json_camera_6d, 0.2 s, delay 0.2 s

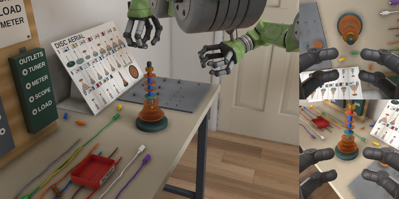R 185 -114 983, -87 48 -11, -37 -50 78, 37, tips 18 -27 131, 18 26 130, -18 26 130, -18 -26 130. L -16 -164 898, 4 90 44, -54 39 -74, 29, tips 18 22 130, 18 -22 130, -18 -22 130, -18 22 130. Base. Camera 520, -4 -90 -44
{"right": {"position": [0.185, -0.114, 0.983], "rotation": [-0.319, -0.724, -0.612, -0.373, -0.498, 0.783], "gripper": 0.037, "thumb": [0.018, -0.027, 0.131], "index": [0.018, 0.026, 0.130], "middle": [-0.018, 0.026, 0.130], "ring": [-0.018, -0.026, 0.130]}, "left": {"position": [-0.016, -0.164, 0.898], "rotation": [0.838, 0.207, -0.506, -0.545, 0.386, -0.745], "gripper": 0.029, "thumb": [0.018, 0.022, 0.130], "index": [0.018, -0.022, 0.130], "middle": [-0.018, -0.022, 0.130], "ring": [-0.018, 0.022, 0.130]}, "base": [0.000, 0.000, 0.000]}

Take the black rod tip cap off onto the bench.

{"right": {"position": [0.155, -0.094, 0.981], "rotation": [-0.102, -0.394, -0.913, -0.520, -0.762, 0.387], "gripper": 0.038, "thumb": [0.018, -0.027, 0.131], "index": [0.018, 0.027, 0.131], "middle": [-0.018, 0.027, 0.131], "ring": [-0.018, -0.027, 0.131]}, "left": {"position": [-0.018, -0.151, 0.902], "rotation": [0.847, 0.198, -0.493, -0.529, 0.396, -0.751], "gripper": 0.029, "thumb": [0.018, 0.023, 0.130], "index": [0.018, -0.023, 0.130], "middle": [-0.018, -0.023, 0.130], "ring": [-0.018, 0.023, 0.130]}, "base": [0.000, 0.000, 0.000]}
